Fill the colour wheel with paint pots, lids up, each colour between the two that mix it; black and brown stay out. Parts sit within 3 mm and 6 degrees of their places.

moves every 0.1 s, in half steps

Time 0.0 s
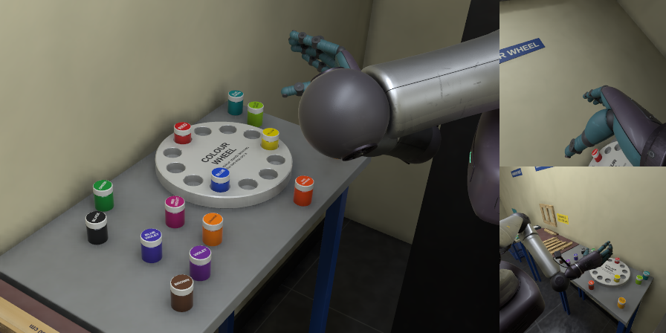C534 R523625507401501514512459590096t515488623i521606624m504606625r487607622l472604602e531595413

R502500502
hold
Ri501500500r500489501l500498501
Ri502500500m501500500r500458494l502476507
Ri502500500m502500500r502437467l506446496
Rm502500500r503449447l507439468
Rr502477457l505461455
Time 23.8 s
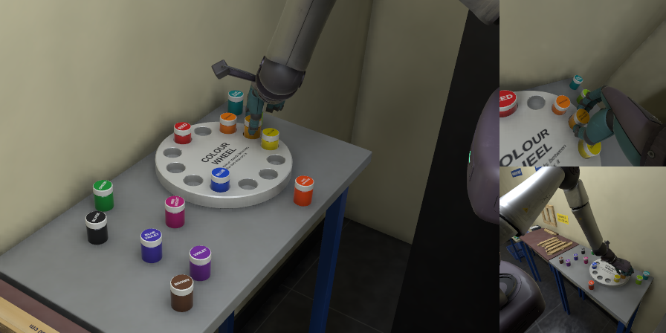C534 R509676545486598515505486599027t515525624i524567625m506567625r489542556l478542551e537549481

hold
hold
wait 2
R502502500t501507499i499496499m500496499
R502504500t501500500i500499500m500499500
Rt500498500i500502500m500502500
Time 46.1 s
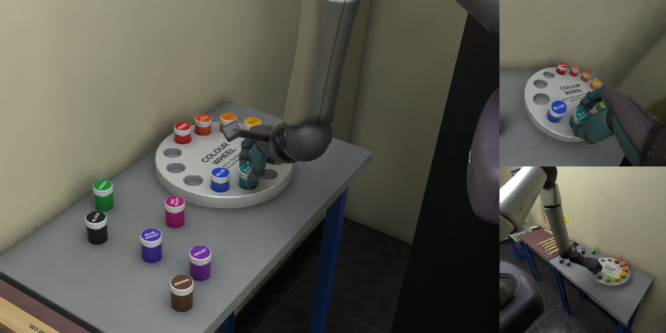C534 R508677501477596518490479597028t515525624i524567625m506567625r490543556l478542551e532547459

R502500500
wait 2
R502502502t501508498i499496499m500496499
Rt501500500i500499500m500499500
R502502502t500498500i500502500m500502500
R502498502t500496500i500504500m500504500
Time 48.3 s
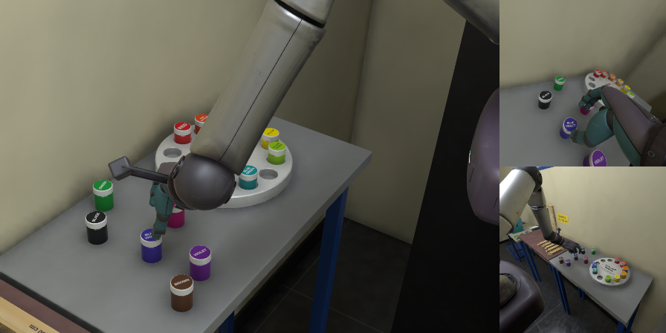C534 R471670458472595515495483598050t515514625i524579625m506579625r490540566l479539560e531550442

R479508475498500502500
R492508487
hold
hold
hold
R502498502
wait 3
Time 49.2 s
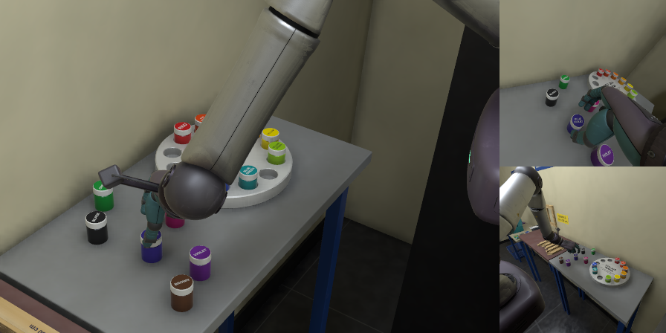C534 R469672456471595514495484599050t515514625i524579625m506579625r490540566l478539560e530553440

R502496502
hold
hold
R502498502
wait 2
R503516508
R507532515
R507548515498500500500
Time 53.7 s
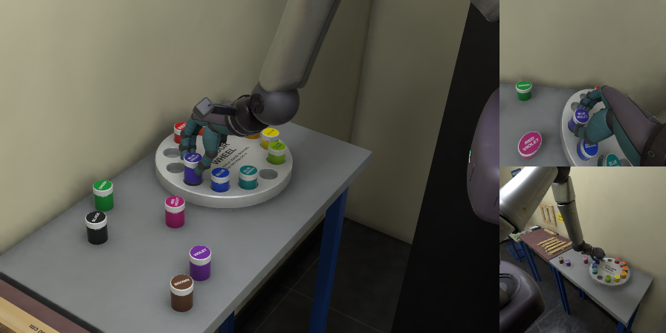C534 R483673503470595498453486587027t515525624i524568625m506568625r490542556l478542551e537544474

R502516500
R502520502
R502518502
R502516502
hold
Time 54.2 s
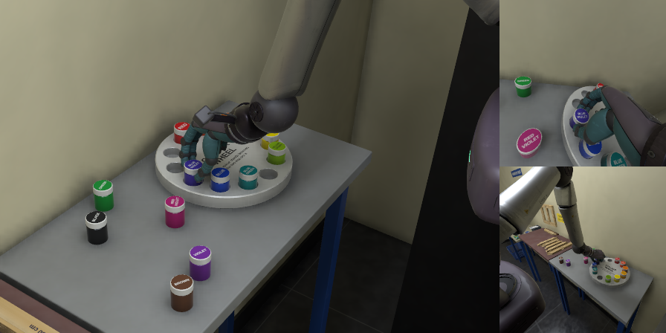C534 R483677503470595498453487587027t515526624i524568625m506568625r490542556l478542551e536547475

hold
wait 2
R502502500t501507498i500496499m500496499
Rt499500500i500499500m500499500
R502504500t500498500i500502500m500502500
R502498500t500497500i500505500m500505500
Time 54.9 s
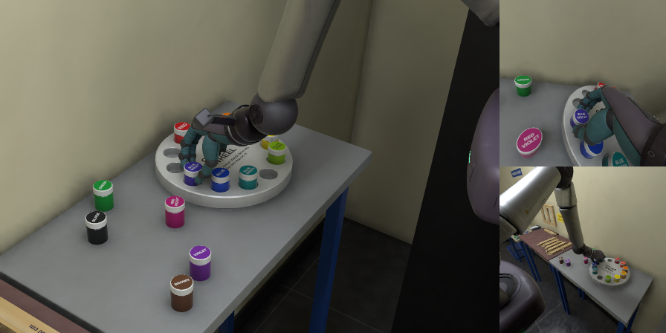C534 R483678503470595498453487587030t515523624i524568625m506568625r490542556l478542551e535548475

R504482499t500497500
R505462495502496500500t500498500
R509444470506486499500i500502500r500498503l500499501
R511436437512476498500t500494500i500506500m500506500r500498506l500498503
R515450402516466497500i500506500m500506500r500499505l501498506
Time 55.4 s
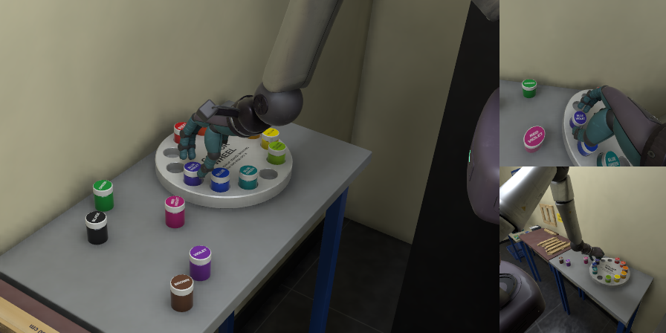C534 R484671499470595499448485584039t515520624i524574625m506574625r490540559l478541552e538541472

R519470381520462496500t500494500m500505500r500500503l501499503
R521490370520458496500r500500502l501498503
R521498370520458496500r500500502l501499503
R521500370520458496500r500500502
R523500370520458496500r500500502
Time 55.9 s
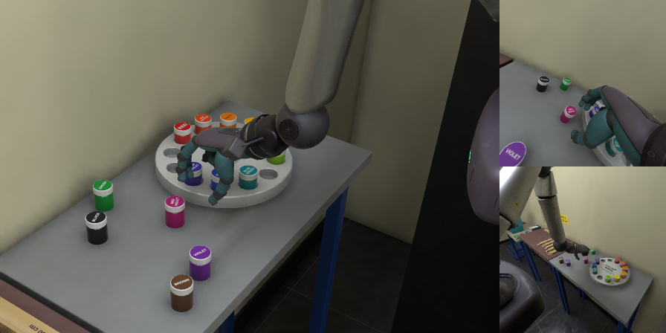C534 R487667474472596504426476563050t514514624i524579625m506579625r490540564l479539558e537538458

R525502367520458496500r500500502l500500502
R524502372520460496500r500500502
R521506389516466497500
R517510412512474498500
R512514441508484499500
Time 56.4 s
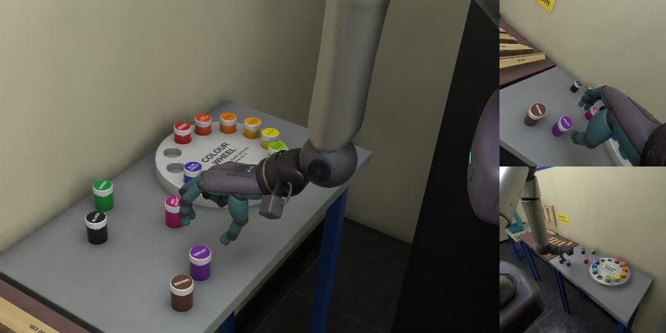C534 R492668449473596509412471538050t515514624i524579625m506579625r490540566l479539560e536539442

R508514466504490499500
R503510483
hold
hold
R502498500500500500500
hold
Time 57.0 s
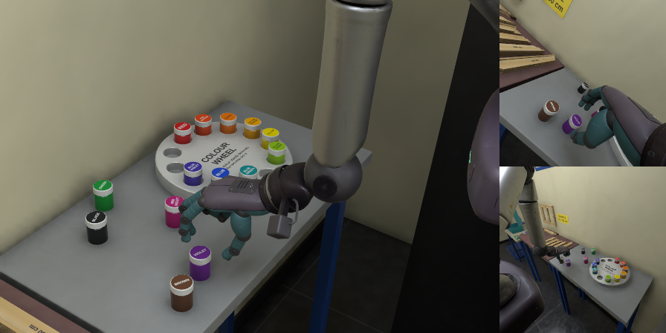C534 R492670445473596510411471534050t515514624i524579625m506579625r490540566l479539560e535542439

hold
hold
R498504511
R491512520
R488530524
R490548524
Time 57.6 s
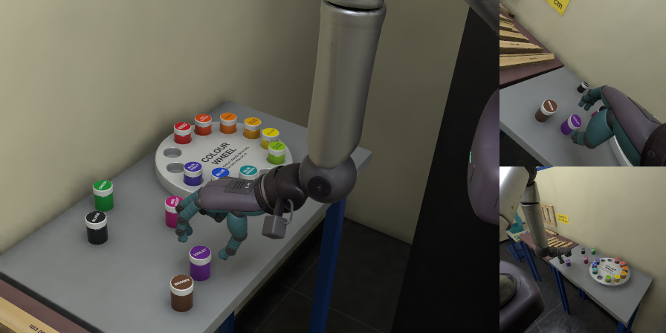C534 R491673447473596510410471534050t515514624i524579625m506579625r490540566l479539560e534543440

R495552515
R499544508t500506500i500494500m500494500
R500526502500498500500t500512500i500488500m500488500
R502514502t500512500i500488500m500488500
Rt500510500i500495500m500495500
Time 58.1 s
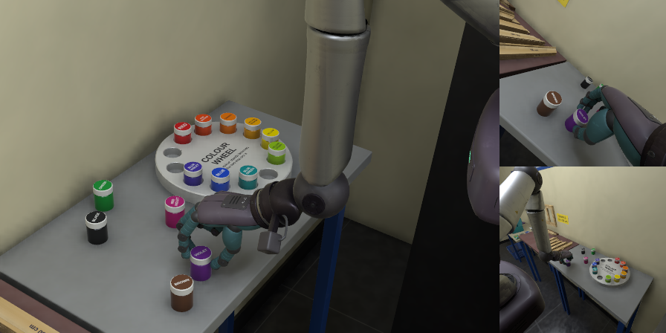C534 R490680449473596510410471533030t515523624i524569626m506569625r490540566l479539560e530551441

R502502502t501498500
Rt501504499i499497499m500498499r500500499l500500499
Rt501510498i499493499m500494498r500500497l501500497
Rt501515496i499492498m500493497
Rt501514497r500500497l501501497
R502488502t501515497i499491498m499492498r500500497l501500497
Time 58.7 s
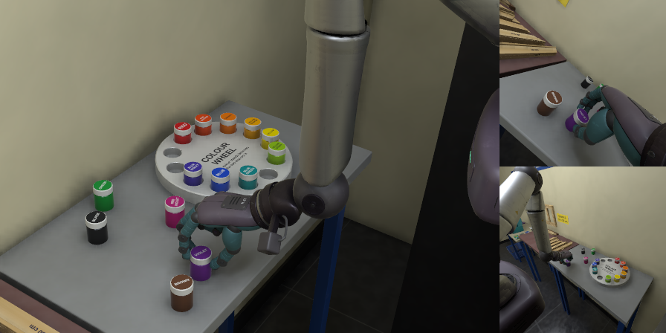C534 R490680449473596510410471533028t515525624i524568625m507568625r490540563l479539557e530552441

R502470502l501500497
R497444519500498500500r500500497l500500498
R492420548500494500500t501516496m500493498r500501497l500500498
R484414582500488500500
R477424612500486500500r500501497l500501498
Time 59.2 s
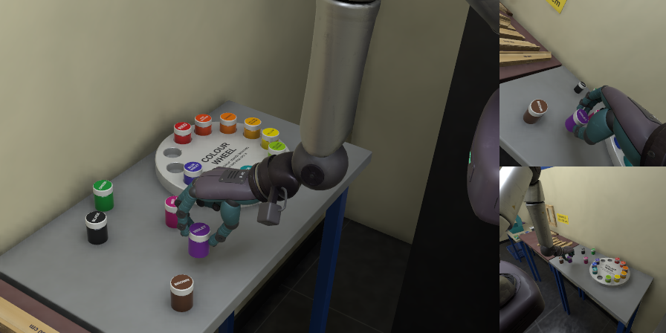C534 R488670454473596509409471531028t514524624i524567625m506567625r490541559l479539553e535541446

R473444631500484500500
R470462639500484500500
R471476643500484500500r500501499l500501499
R471486645498484500500
R471490645498484500500
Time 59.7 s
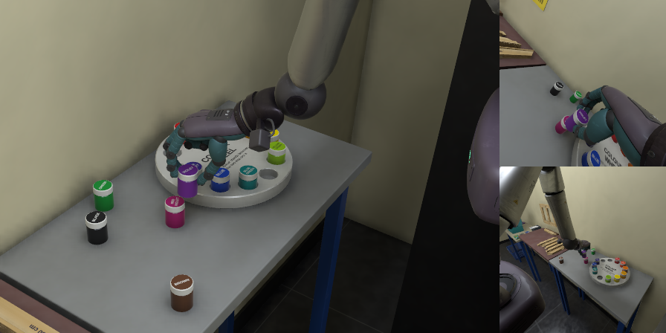C534 R482662481472596506406472520028t514524624i524567625m506567625r490542556l478541551e542535469

R472494647500484500500r499501499l500501500
R473500643500484500500
R474510635500486500500
R481526607500490500500
R489542565
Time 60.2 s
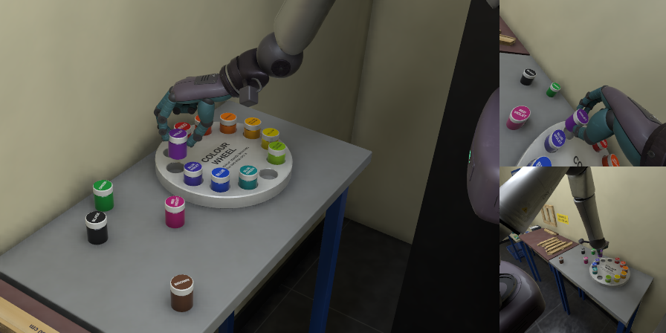C534 R475663509472596503405472511028t514524624i524567625m506567625r489543556l478542551e549541493

R497548527
R499540504
R502528500
R502518498
hold
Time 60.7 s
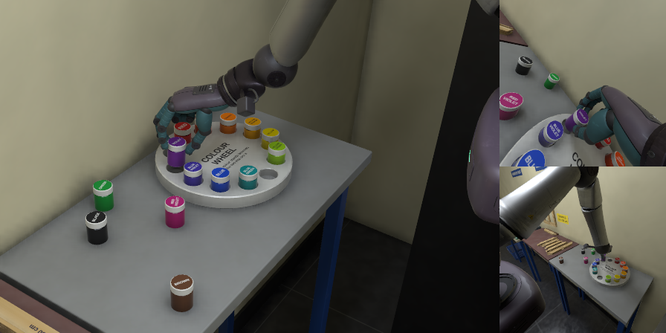C534 R474671513472596503404472510028t514524624i524567625m506567625r489543556l478542551e547548497

R502506500
R502502500
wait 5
R502498498
hold
hold
hold
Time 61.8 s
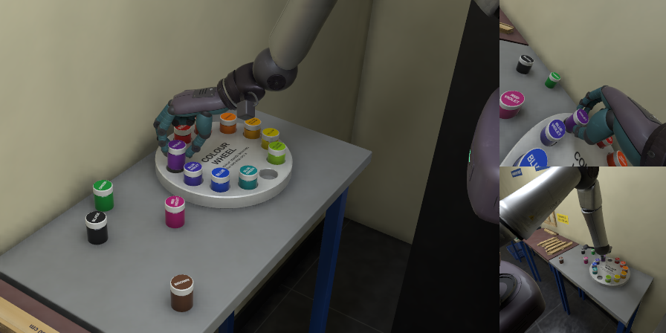C534 R474672512472596503404472510028t514524624i524567625m506567625r489543556l478542551e546549497

R500500498500498498500
R498502498499496494500
R496506499
R498510500
R500516500
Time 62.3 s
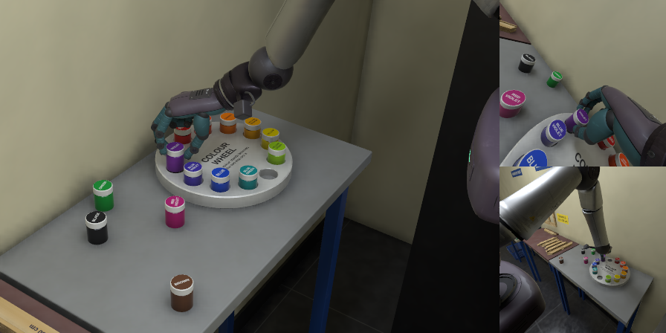C534 R474673512475597502404475508028t514524624i524567625m506567625r489543556l478542551e547550498

R502520500
R504520499
R502516500
R502508500
hold
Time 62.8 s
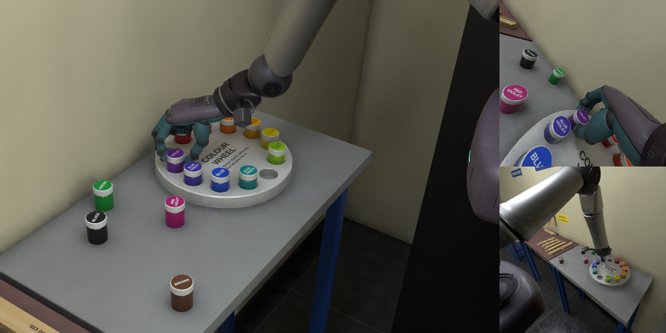C534 R474677512475597502404475508028t514524624i524567625m506567625r489543556l478542551e545553498

hold
hold
R502502500t502512497i499494499m500495499
Rt501504499i499498499m500498499
R502502500t500499500i500501500m500501500
R502498500t500497500i500503500m500503500
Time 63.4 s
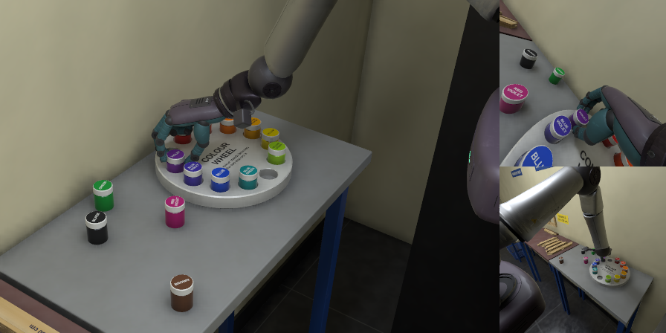C534 R474677512475597502404475508030t514523624i524567625m506567625r489543556l478542551e545553498

R502482500t500495500i500505500m500505500
R499460496i500506500m500506500r500500503l501498502
R485432482500494500500t500499500m500504500r500499504l500499503
R467416465502490502500t501497500i500506500m500506500r501498507l501498506
R440430440505482503500t501496500i500506500m500506500r500499504
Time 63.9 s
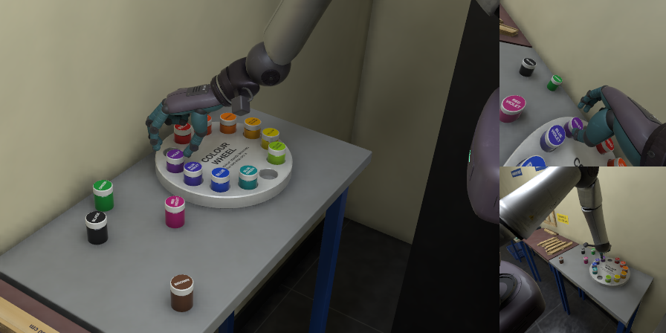C534 R472669510474597501404474506042t514518624i524575625m506575625r490541560l478540554e548547497

R420456419507476503500r500500504l500500502
R406484405509472504500r500500502l500500502
R403502404509474504500r500500502
R418520417507478505500r500500502l501499502
R437530434505482503500
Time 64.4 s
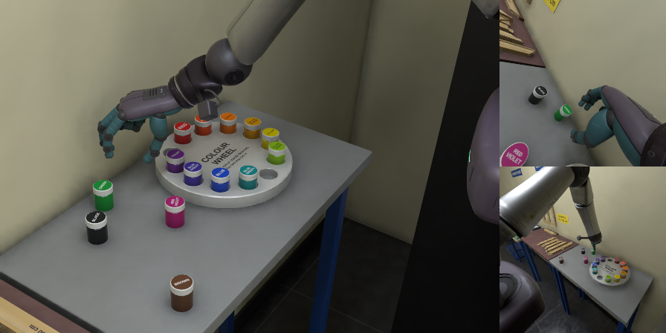C534 R454665493472596502405472488050t515515624i524579625m506579625r490541565l478539558e542549489

R462532460505488503500r500499501
R480526479502492502500l500500501
R495516493
hold
hold
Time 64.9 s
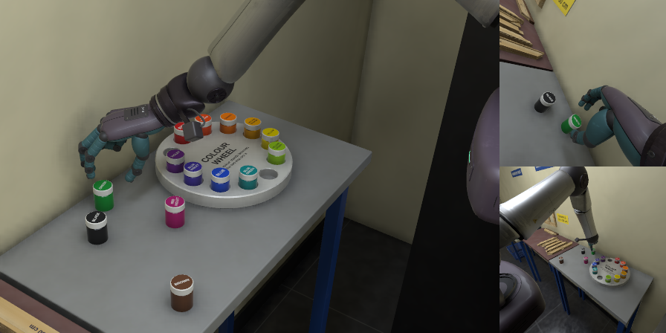C534 R449670487471596502406472482050t515514624i524579625m506579625r490540566l478539560e538555488

hold
R493504507
R484512511502500502500
R478532514
R482548511
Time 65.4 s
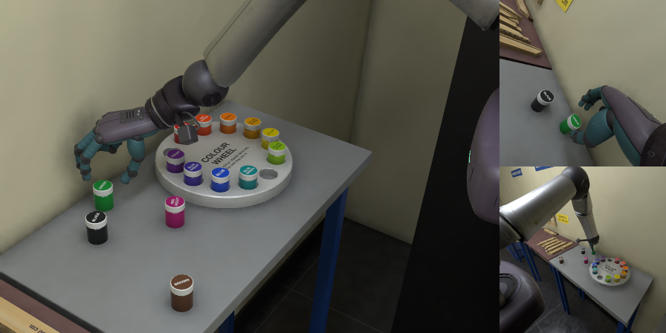C534 R446673489471596503406471482050t515514624i524579625m506579625r490540566l478539560e537558488

R489552508500500502500
R497544505t500506500i499494500m500494500
R500528502t500512500i499488500m500488500
R502516500t500512500i500488500m500488500
R502506500t500501500i500499500m500499500
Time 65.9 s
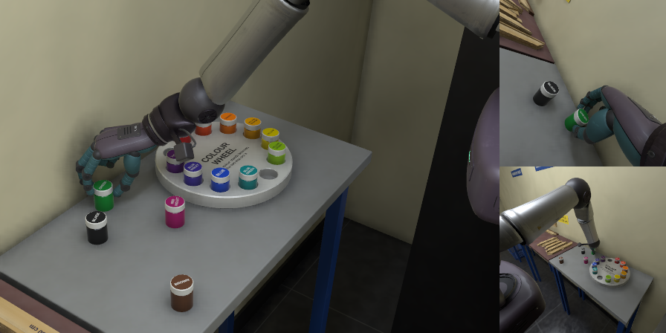C534 R445680490470595503406471482031t515524625i524569626m506569626r490540566l478539560e534566489

Rt500504499i500498499m500498499r500500499l501500499
Rt501511497i499496498m500495498r500500497l501500497
Rt501516496i499491498m500492497
Rr500500497l501500497
Rm500493498r500500497l501501497
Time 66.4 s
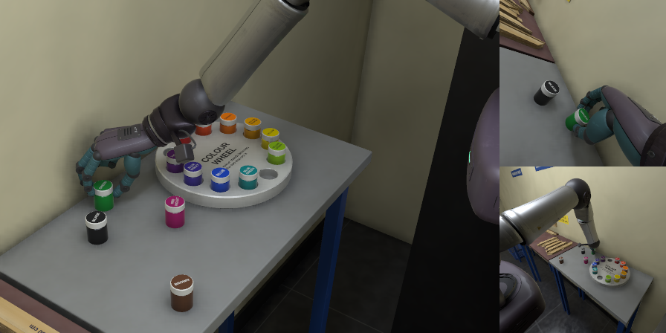C534 R445681490470595503406471482029t515525624i524568625m506569624r490540562l479539556e534566489

R502488500
R504470501r500500497l500500498
R519444505500504500500r500501497l500500498
R547422512500508500500
R581416522500512500500
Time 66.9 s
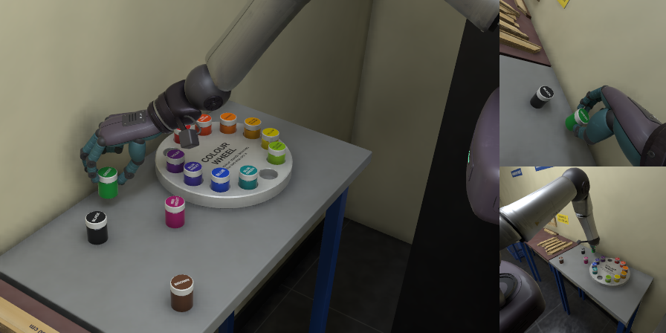C534 R448672491470595504406471484028t515525624i524568625m506569625r490541558l479540553e536559488

R609428529500514500500r500501498l500501498
R626446534500514500500
R635464537500516500500
R639476538500516498500r499501499l500501499
R641484536500516498500
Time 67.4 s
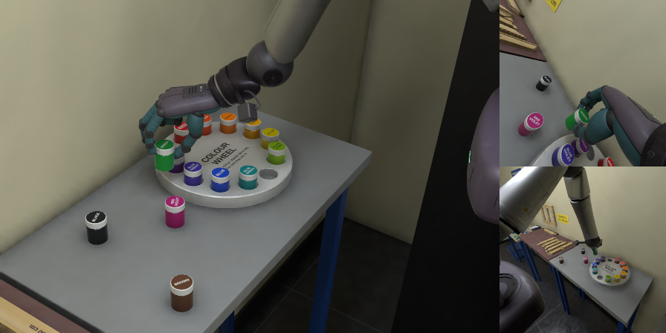C534 R474663498470595507405471494028t515525624i524568625m506569625r490542556l478541551e545541488

R643490535500516498500
R643494535500516500500
R643496537500516500500
R641498538500516498500e535482524
R637504536500514498500e532492529
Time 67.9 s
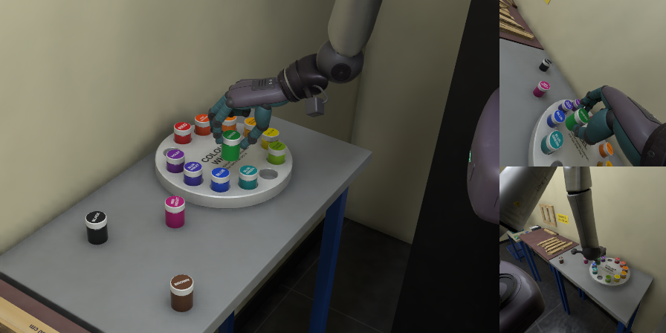C534 R502662506472595510404471505028t515525624i524568625m506569625r490542556l478541551e554534492

R628512532500512498500
R600528525500510500500
R562542515
R527548505
R509542503
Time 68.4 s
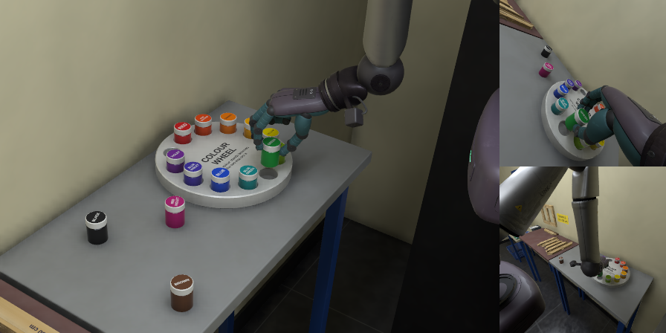C534 R518669510472595512405471510028t515525624i524568625m506569625r490542556l478541551e556539499

R502530500
R502518500
R502510500
hold
R502502500
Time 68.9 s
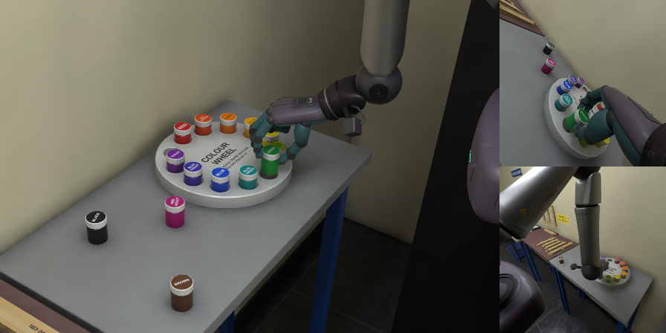C534 R518672510472595512405471510028t515525624i524568625m506569625r490542556l478541551e554543501

hold
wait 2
R502502500497498496500
R500504500497498494500
R500506500497498494500
R500510500
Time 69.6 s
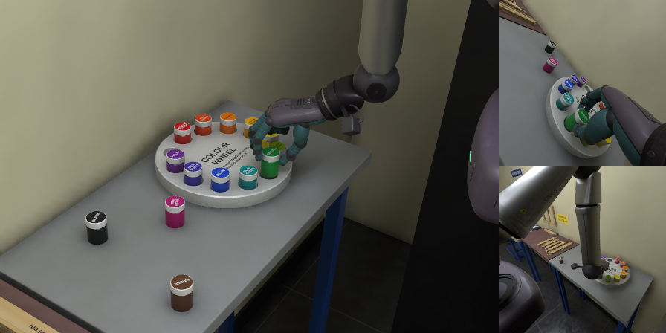C534 R518673510475596510404474510028t515525624i524568625m506569625r490542556l478541551e554543501

R502516498
R502520498
R502520500
R502516500
hold
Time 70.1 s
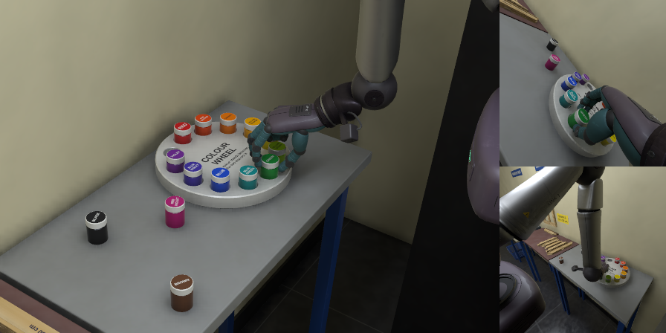C534 R518677510475596510404474510028t515525624i524568625m506569625r490542556l478541551e552547502

hold
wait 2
R502502500t501507498i500497499m500497499
R502504500t501500500i500499500m500499500
Rt500498500i500502500m500502500
R502498500t500497500i500504500m500504500
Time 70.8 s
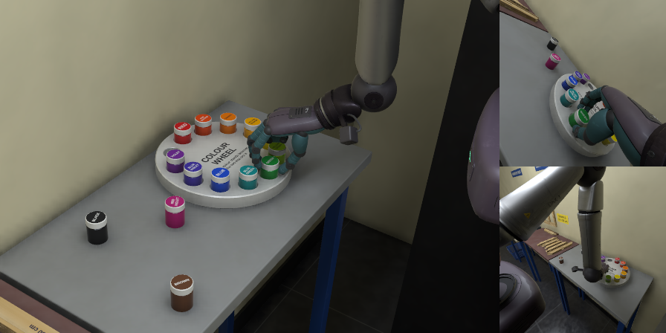C534 R518678510475596510404474510031t515523624i524569625m506570625r490542556l478541551e552548502

R502482498i500503500m500503500
R497462494t500498500
R478444478498498500500i500501500m500501500r500498503l501498503
R454436458496498503500t500494500i500506500m500506500r500498506l501498505
R427450434494498503500t500493500i500507500m500507500r500499505l500499504
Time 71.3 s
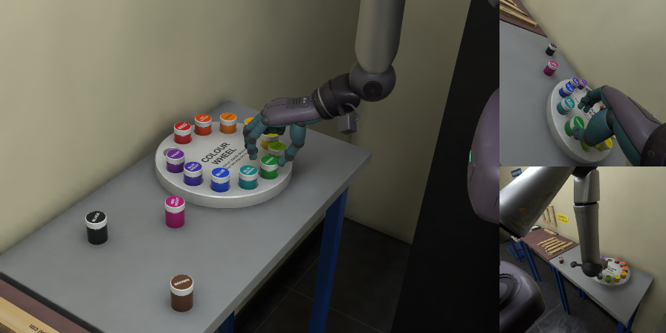C534 R515671508475596509404474509039t515520624i524574625m506574625r490540559l479540553e553541498

R408470419495498505500r500500503l500500505
R400488410495498505500r500500502
R396496409495496505500r500500502l501500503
R396500409495496505500r500500502
R401504412495498505500r500500502
